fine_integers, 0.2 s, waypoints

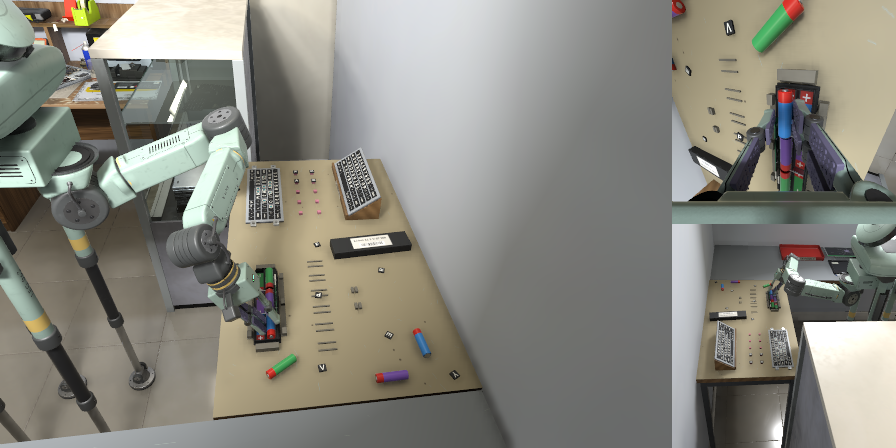R 637 -259 835, 47 1 -88, -88 -3 -47, 23. Base. Camera 675 -835 1554, 13 77 -62, 99 -12 6
63745,-25892,83542,-19752,19150,-4859,2265,0,0,0

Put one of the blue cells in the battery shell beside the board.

63351,-25954,84242,-19828,19254,-4629,2306,2,-4,-1
